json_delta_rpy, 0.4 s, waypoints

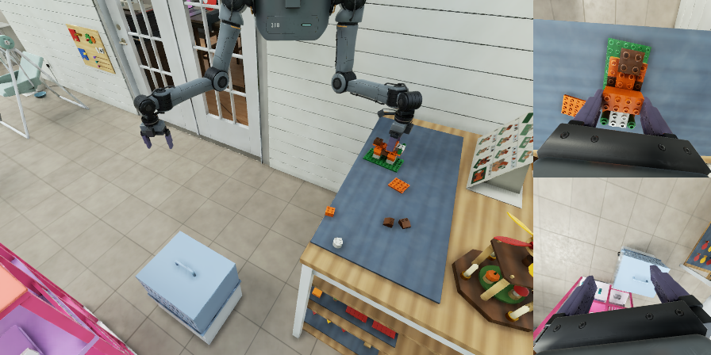R 416 -601 946, 0 0 -100, 0 100 0, 94. L 407 460 970, 0 0 -100, -82 57 0, 63. Base. Camera 1385 -20 1698, -71 -6 -70, -6 100 -2

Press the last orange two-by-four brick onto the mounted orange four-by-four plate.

{"right": {"position": {"x": -1.0, "y": -1.0, "z": 0.5}}, "left": {"position": {"x": -0.5, "y": -0.4, "z": -3.7}, "rotation": {"roll": -0.1, "pitch": 0.2, "yaw": 0.0}, "grip": 0.56}, "base": {"forward": 0.1, "left": -0.1, "turn_left": 0.0}}
